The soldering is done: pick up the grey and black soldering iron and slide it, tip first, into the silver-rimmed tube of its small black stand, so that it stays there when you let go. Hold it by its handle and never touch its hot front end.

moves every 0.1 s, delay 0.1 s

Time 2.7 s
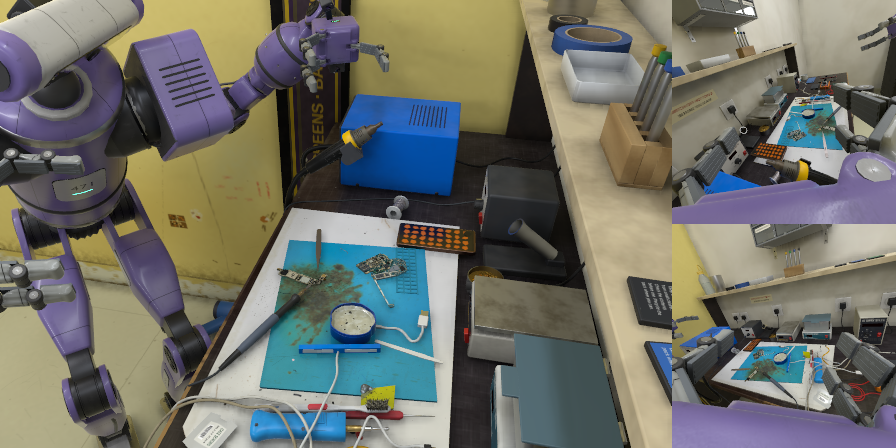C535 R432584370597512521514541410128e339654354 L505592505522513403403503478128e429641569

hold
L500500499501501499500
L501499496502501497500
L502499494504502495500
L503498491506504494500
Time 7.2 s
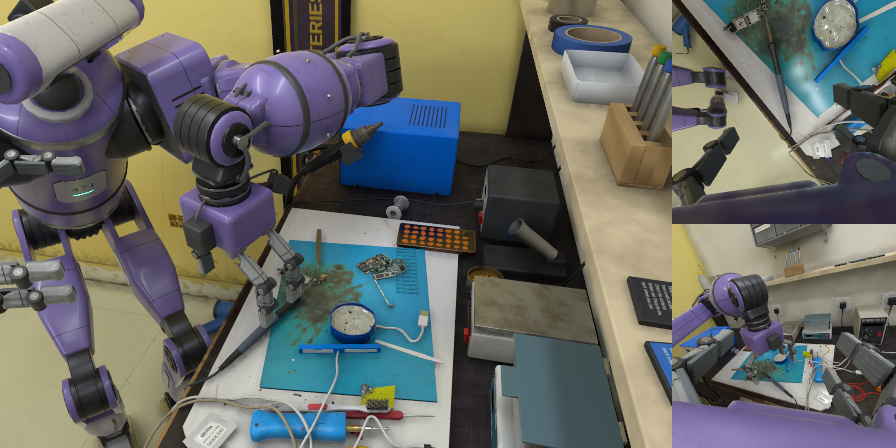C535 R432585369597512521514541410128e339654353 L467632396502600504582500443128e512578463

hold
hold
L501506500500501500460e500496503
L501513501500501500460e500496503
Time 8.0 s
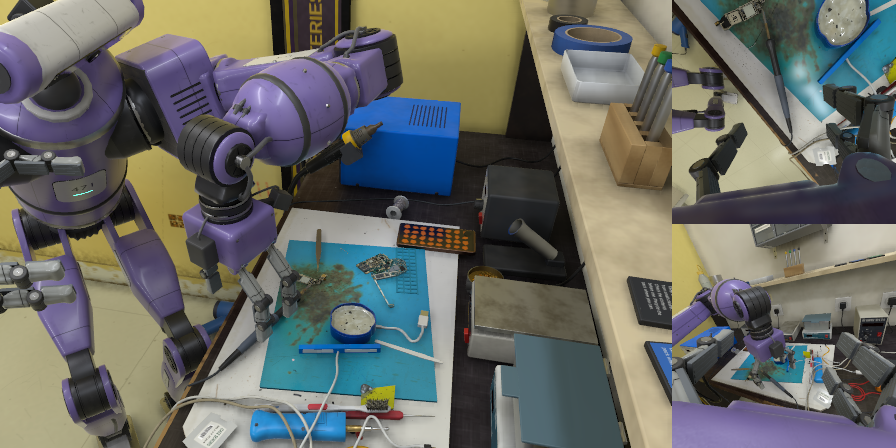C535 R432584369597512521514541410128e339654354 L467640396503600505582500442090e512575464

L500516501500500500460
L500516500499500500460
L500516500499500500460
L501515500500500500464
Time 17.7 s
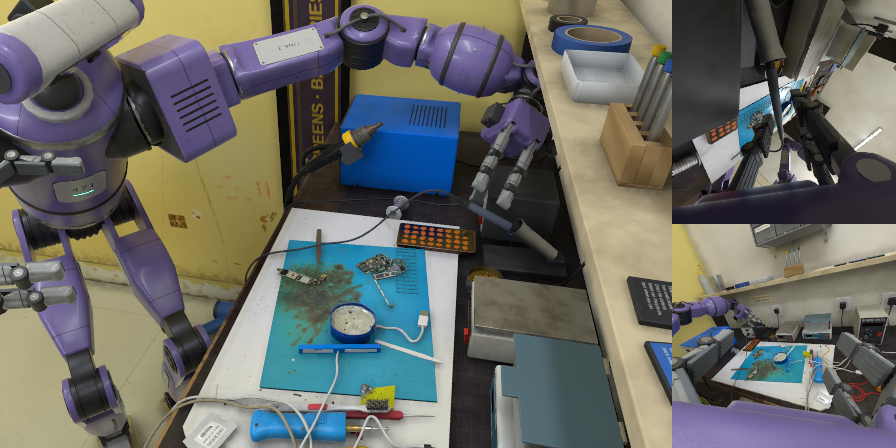C535 R432585369597512521514542410128e339655354 L562626458456549424536432436032e508582526

L460482523494496501500
L456484519
L459487513
L466489510
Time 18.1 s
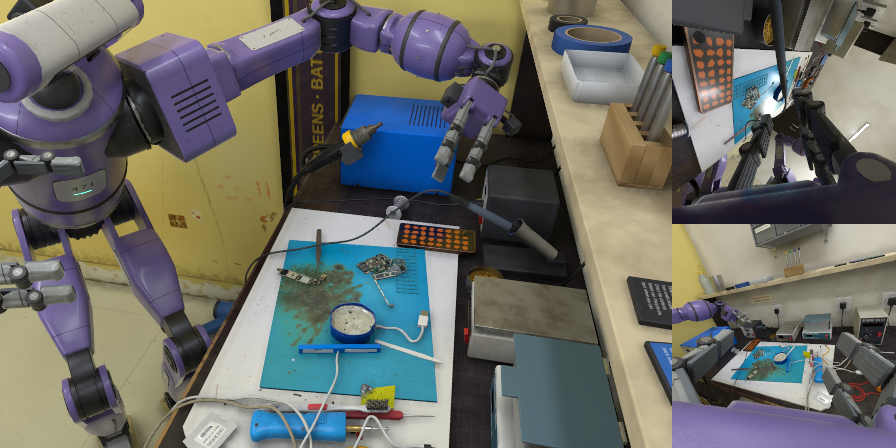C535 R432585369597512521514542410128e339655354 L544619465459544420538429441051e493581549

L479493506
hold
L499501500
hold
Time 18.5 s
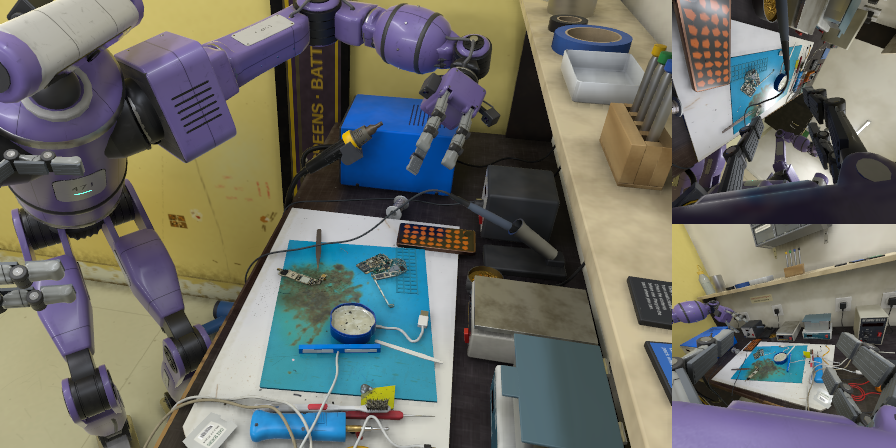C535 R432585369597512521514542410128e339655354 L539617467459544420538429441064e489581553

L500500500500500500500
hold
hold
L500500500
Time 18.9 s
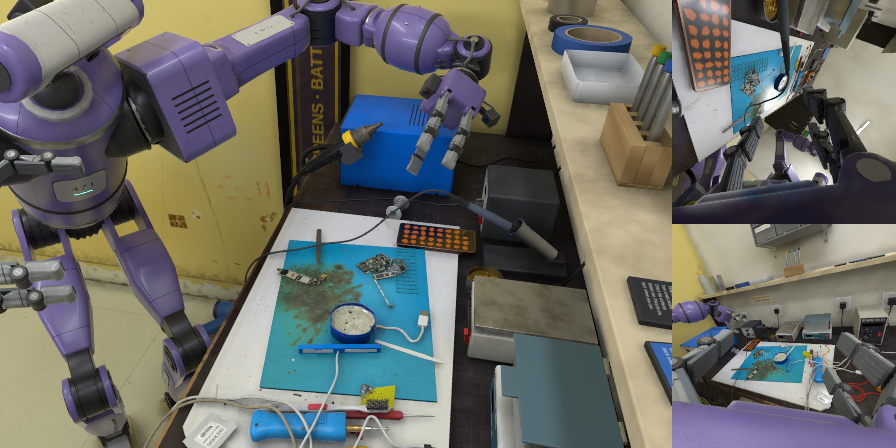C535 R432585369597512521514541410128e339655354 L539617467459544420538429441064e489581553

hold
hold
hold
hold
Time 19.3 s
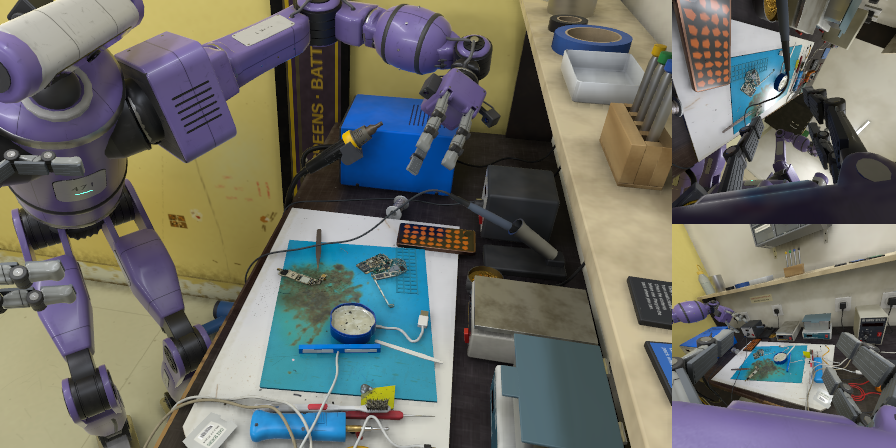C535 R432585369597512521514541410128e339655354 L539617467459544420538429441064e489581553

done
